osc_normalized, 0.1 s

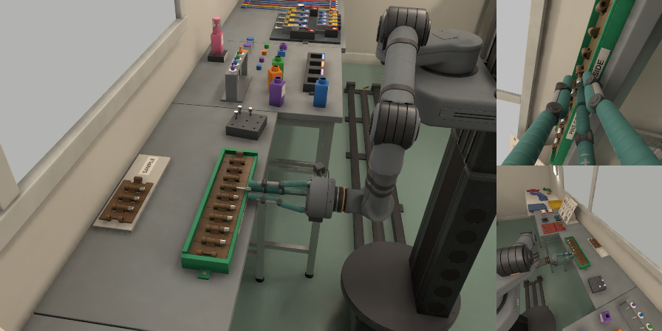R 516 315 31, 100 1 0, 1 -87 -50, 20. Base. Camera 380 1144 721, 14 -79 -59, -98 -18 0

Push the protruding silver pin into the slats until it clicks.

[-0.021, -0.005, 0.000, 0.000, 0.000, 0.000, 0.69, 0.000, 0.000, 0.000]
